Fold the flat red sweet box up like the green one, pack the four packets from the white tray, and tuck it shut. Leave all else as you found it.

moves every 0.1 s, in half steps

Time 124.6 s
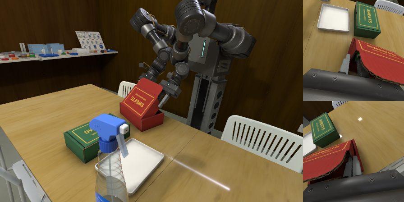C525 R484583464445572457445507583001e484486500 L513582426447574459433493574024e535483421

hold
hold
L504498499503502500500
L523484498513508499500
L543470493526514498500
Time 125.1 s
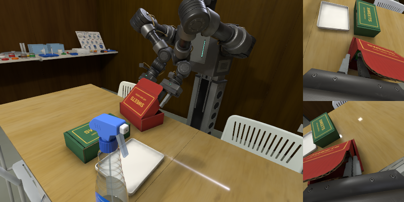C525 R484583464445572457445507583001e485486499 L515580426446577465435489575024e538482416

L541472489540512499500e659490318
L529482487548504502500
R499502499 L516488488551502502500
L513488488551500502500
L513486491565500503500
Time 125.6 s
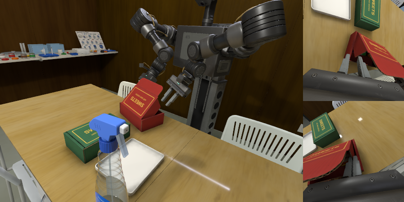C525 R484583464445572457445507583001e484486500 L522576424445584498437461567024e580487377

L512480495585498503500
L509470498600498505500e693582458
L506464500606500506500e647570482
L504460502609500506500e604564494
L503458500609498506500
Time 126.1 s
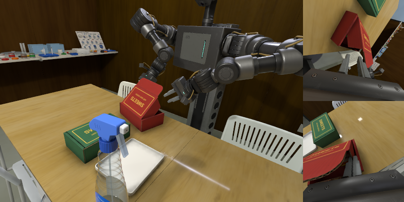C525 R484583464445572457445507583001e484486500 L523569424442556559439422514024e620505368

L501456499610498504500
L501456499607500504500
L490464512590500504500
L472476540564500501500
L455486560535500500500
